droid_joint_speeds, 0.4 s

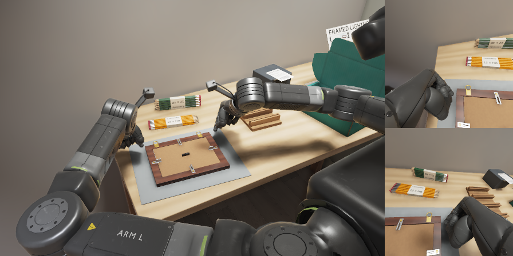R joints 78 22 -72 99 36 -94 111, 575 -35 46, 16 35 -92, 80 -59 -8, 0, tips 21 44 80, 17 46 124, 7 44 75, -10 40 66, -22 39 60. L joints 87 47 -79 87 68 -60 66, 627 211 46, -3 -39 -92, -96 -24 14, 0, tips 21 -44 80, 17 -48 125, 6 -44 74, -10 -40 66, -23 -39 60. Torso joints 211. Base. Camera -43 396 608, 70 -39 -60, -50 -87 -2

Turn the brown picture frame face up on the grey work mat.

[0.00, -0.02, 0.03, -0.07, 0.04, -0.01, 0.01, 1.00, 0.000, 0.000, 0.000, 0.000, 0.000, 0.000, 0.000, 0.000, 0.000, 0.000, 0.000, 0.000, 0.000, 0.000, 0.000, 0.00, -0.02, 0.01, -0.06, 0.02, -0.01, 0.00, 1.00, 0.000, 0.000, 0.000, 0.000, 0.000, 0.000, 0.000, 0.000, 0.000, 0.000, 0.000, 0.000, 0.000, 0.000, 0.000, 0.000, 0.000, 0.000, 0.000]
